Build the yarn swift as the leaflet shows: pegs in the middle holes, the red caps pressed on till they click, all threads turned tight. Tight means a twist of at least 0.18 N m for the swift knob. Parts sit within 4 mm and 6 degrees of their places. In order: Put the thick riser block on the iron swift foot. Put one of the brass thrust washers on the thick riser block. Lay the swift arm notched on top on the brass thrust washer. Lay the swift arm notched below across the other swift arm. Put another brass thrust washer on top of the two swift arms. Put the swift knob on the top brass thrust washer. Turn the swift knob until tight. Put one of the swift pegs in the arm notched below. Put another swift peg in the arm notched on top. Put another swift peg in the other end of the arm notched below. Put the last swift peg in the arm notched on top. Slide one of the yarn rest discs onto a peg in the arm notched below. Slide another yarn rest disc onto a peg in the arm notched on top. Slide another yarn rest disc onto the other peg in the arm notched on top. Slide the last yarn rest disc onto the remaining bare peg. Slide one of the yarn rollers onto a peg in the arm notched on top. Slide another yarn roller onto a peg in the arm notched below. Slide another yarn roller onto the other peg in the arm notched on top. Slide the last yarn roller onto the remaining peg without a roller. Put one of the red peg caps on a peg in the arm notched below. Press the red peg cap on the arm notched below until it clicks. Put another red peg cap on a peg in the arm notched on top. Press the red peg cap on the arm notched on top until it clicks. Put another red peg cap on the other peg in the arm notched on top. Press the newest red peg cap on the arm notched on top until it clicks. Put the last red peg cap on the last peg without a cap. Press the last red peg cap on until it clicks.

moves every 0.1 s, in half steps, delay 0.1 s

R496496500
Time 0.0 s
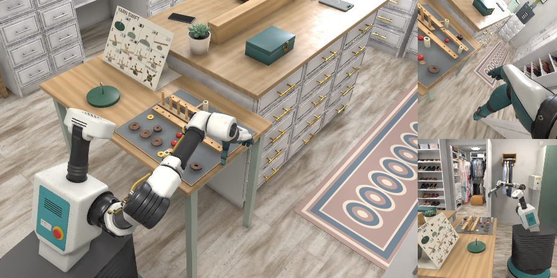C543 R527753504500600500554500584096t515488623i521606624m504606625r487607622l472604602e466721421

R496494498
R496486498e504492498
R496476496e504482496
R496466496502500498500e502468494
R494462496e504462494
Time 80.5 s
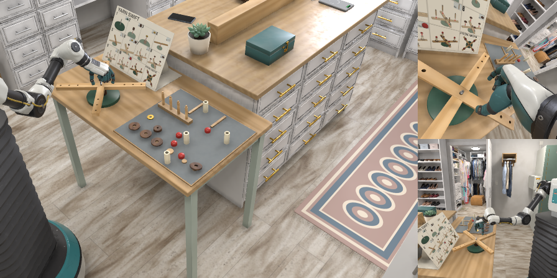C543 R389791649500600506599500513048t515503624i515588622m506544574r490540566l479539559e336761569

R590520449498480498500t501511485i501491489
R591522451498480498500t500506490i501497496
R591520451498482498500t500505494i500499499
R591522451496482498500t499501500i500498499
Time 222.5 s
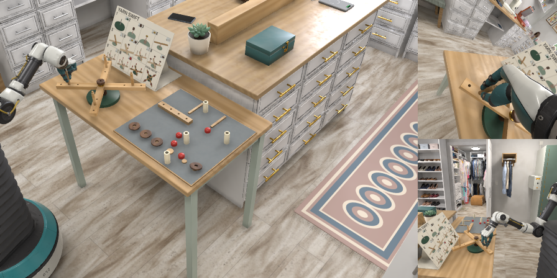C543 R342793661503600506492495600005t515535625i525552626m506558626r490542558l478541553e300771575

R498494498t500490499i500514499m500511499r500500502l500500502
Rt500490500i500517500m500510500r500499504l501498503
Rt500495500i499511499m500505500r500499504l501498503
Ri499504500r500500503l501499503
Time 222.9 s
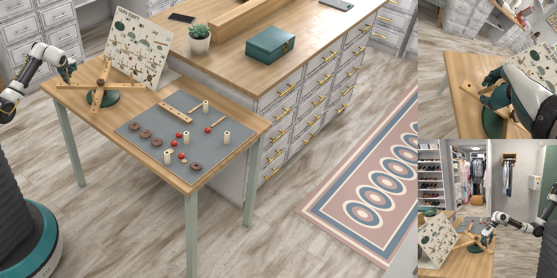C543 R342793661503600506492495600026t515526624i525566626m506568625r490541561l479540555e300771575

Rm500499500r500501503
R498484500t500489500i500511500m500511500r500500502l500500502
R498458500t500477500i500523500m500523500r500500502l500500502
R498426500
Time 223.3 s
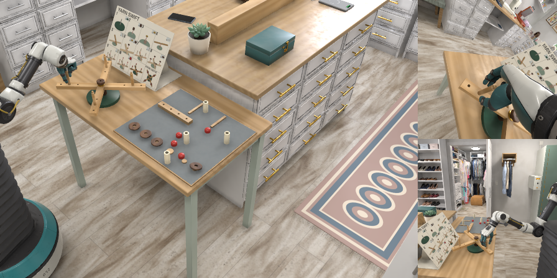C543 R342791661503600506492495600037t515521624i524573626m506574625r490541564l479539558e300771575

R498402498500502500500r500500502l500500501
R511400489500506500500m500503500
R534410475500514500500r500499501
R559440457498524502500
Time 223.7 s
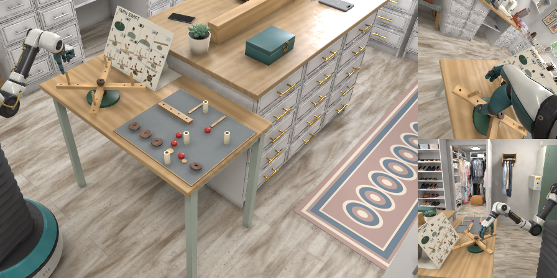C543 R344773660503600506495494600072t515503624i524590625m506590625r490541566l478539559e303767580

R576480446498530502500
R586510439498534502500
R588518437498536502500
R588518437500536502500
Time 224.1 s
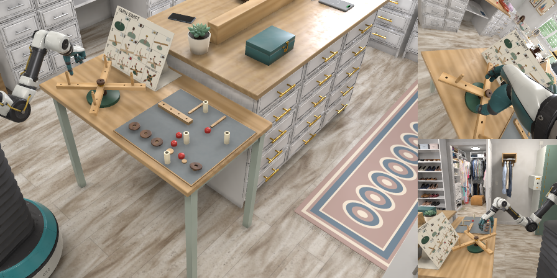C543 R360770649502600504517496598072t515503624i524591625m506590625r490540566l478539559e316767572

R586518439500536500500
R586518439498534500500
R588520437498534500500
R590518437498536500500
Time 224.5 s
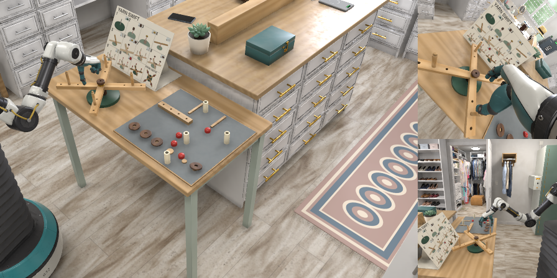C543 R379775636502600503541497591072t515503624i524591625m506590625r490540566l478539559e329766557

R590518437500536502500
R588518439500536502500
R588518437498536500500
R588518439498536500500
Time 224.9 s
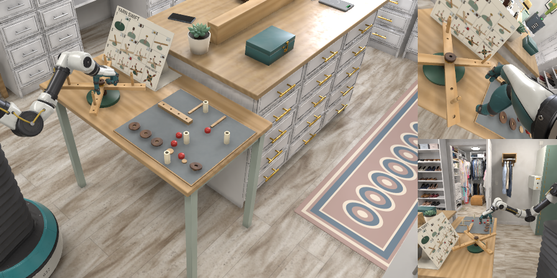C543 R398779624501600502564498577072t515503624i524591625m506590625r490540566l478539559e339761543

R588518439498536500500
R586524439498536500500
R582532442500534500500
R569546453500526500500
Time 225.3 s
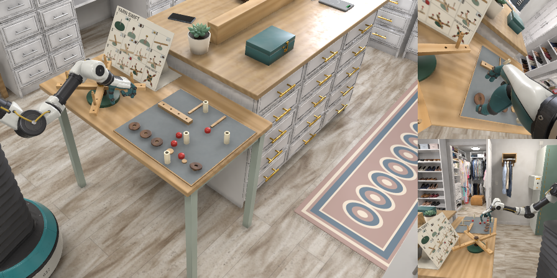C543 R417785611500600500581500559072t515503624i524591625m506590625r490540566l478539559e345755537

R544564469500518498500
R519568487
R504558496498504498500
R498532500
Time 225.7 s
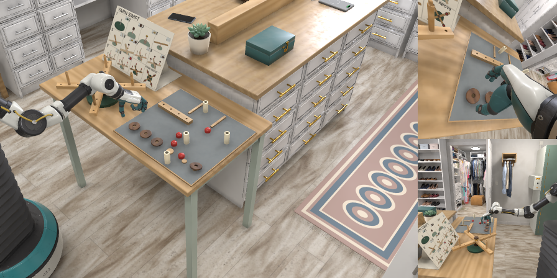C543 R426797605500600500587500549072t515503624i524591625m506590625r490540566l478539559e345756538

R496512500500500500500
hold
R496498498
hold
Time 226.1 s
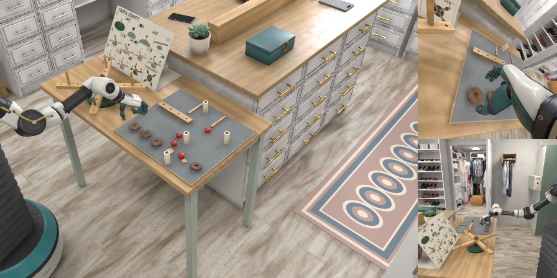C543 R426801605500600500587500549072t515503624i524591625m506590625r490540566l478539559e344757540

hold
hold
R496520498t500506500i500495500m500495500
R494544496500500498500
R494558498t500506500i500495500m500495500
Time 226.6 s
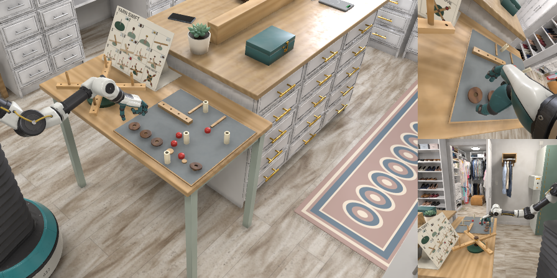C543 R426802605500600500587500549070t515504624i524590625m506589626r490540566l478539559e343757540

R498552500t500505500i500495500m500495500
R498538500t500505500i500495500m500495500
R498522498t500505500i500495500m500495500
R496510500t500504500i500495500m500495500
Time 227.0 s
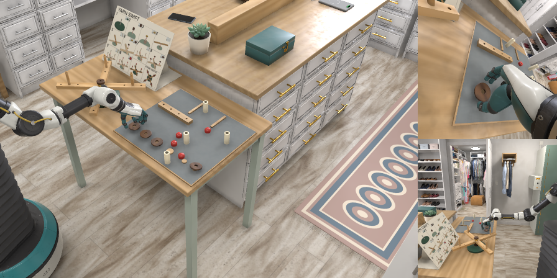C543 R425814605500600500587500549056t515511624i524583625m506582626r490540566l478539559e340760543

Rt500504500i500495500m500495500
R498500500t500504500i500495500m500495500
Rt500499500i500495500m500499500
Rt500506500i500498500m500498499r500500499
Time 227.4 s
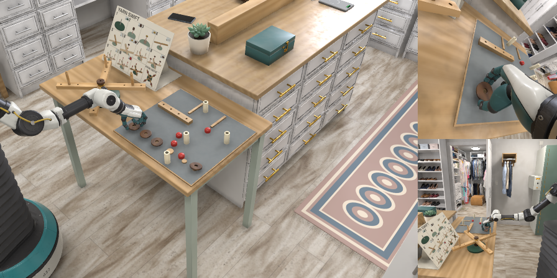C543 R425815605500600500587500549048t515514624i524577626m506577626r490540566l478539559e340760544

Rt500513498i499496499m500495498r500500497l501501498
Rt501520497i499493499m500492498
Rt501518497r500500497l501501497
Rt501518497i499490499m500491498r500500497
R498488498l500500498
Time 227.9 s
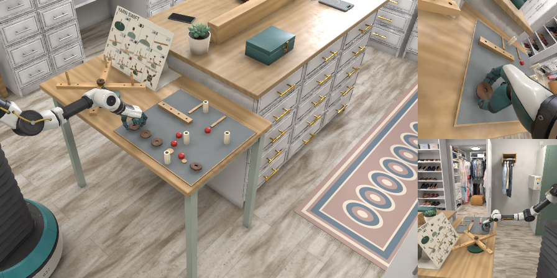C543 R425816605500600500587500549045t515516624i524577625m506576625r490540563l479540557e340760544

R498474498r500500497l500500498
R492454503500502500500
R479438508500506500500t502518497r500501497l500501498
R459428515500512500500
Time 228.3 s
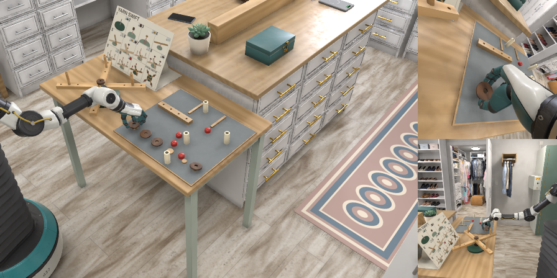C543 R425811605501600500588500548045t515516624i524576626m506576625r490540560l479540554e341760542

R436426525500518500500r500501498l500501498
R418428532500522502500
R410428537500526502500r500501498l500501498
R410430537500526500500
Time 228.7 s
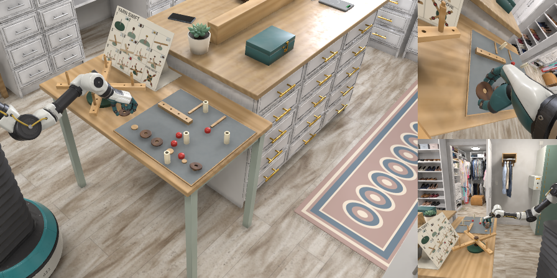C543 R414797610501600500593499538045t515516624i524576626m506576625r490541558l478541552e338762540

R412432537500526500500
R418436532498524502500r500502499
R426440530498522502500
R436448527498518502500
